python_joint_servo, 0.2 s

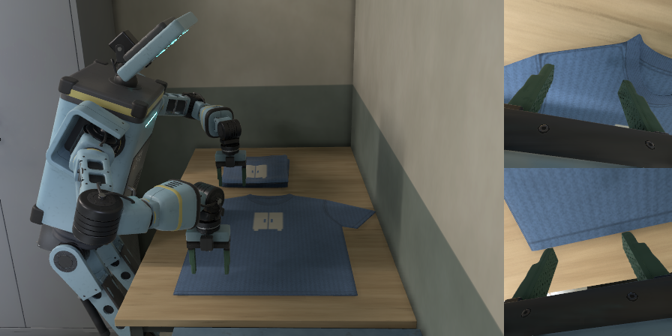R joints 76 75 -73 128 73 -82 -36, 350 -343 75, -1 0 -100, 100 -2 -1, 78. L joints 78 65 -75 127 70 -86 -30, 366 288 72, 1 0 -100, 100 -2 1, 78. Torso joints 456. Base. Camera 529 -1630 831, -4 94 -34, 100 3 -3
right.servo_j([1.320, 1.311, -1.279, 2.227, 1.275, -1.429, -0.633])
right.gripper.move(0.078)
left.servo_j([1.358, 1.139, -1.306, 2.221, 1.221, -1.498, -0.525])
left.gripper.move(0.078)
torso.move(0.456)
base.move(0.000, 0.000, 0.000)

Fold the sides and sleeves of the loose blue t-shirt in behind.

right.servo_j([1.284, 1.292, -1.297, 2.201, 1.231, -1.395, -0.632])
right.gripper.move(0.061)
left.servo_j([1.319, 1.135, -1.324, 2.194, 1.180, -1.457, -0.539])
left.gripper.move(0.061)
